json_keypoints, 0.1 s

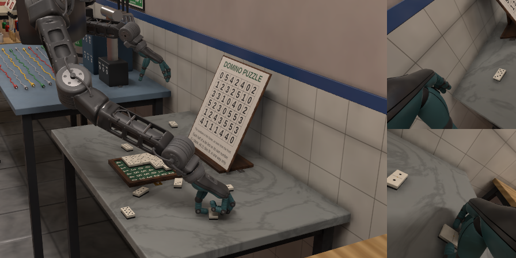R 578 -560 1, -2 0 -100, 100 5 -2, 19, tips 17 23 107, 17 71 108, 6 43 74, -10 40 66. L 295 352 155, 0 0 -100, -100 0 0, 96, tips 15 12 123, 21 -106 124, 4 -106 125, -13 -107 122. Camera 586 -1941 755, -5 94 -34, 100 6 2
{"right": {"points": [580.0, -559.2, 120.7, 558.8, -560.7, 1.1, 597.3, -558.6, 0.4], "thumb": [16.7, 23.3, 106.5], "index": [17.0, 70.6, 108.0], "middle": [6.4, 43.1, 74.1], "ring": [-9.9, 40.5, 65.7]}, "left": {"points": [295.3, 352.1, 274.7, 237.3, 352.1, 154.7, 353.3, 352.1, 154.7], "thumb": [15.0, 12.0, 123.1], "index": [21.1, -105.7, 124.2], "middle": [4.0, -106.2, 125.3], "ring": [-12.6, -106.9, 121.5]}}

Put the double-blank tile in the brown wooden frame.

{"right": {"points": [580.0, -559.1, 120.8, 564.9, -560.4, 1.0, 591.2, -558.9, 0.6], "thumb": [17.7, 35.3, 106.5], "index": [18.0, 58.6, 108.0], "middle": [6.4, 43.1, 74.2], "ring": [-9.9, 40.5, 65.2]}, "left": {"points": [295.2, 352.2, 274.7, 237.2, 352.3, 154.7, 353.2, 352.2, 154.7]}}
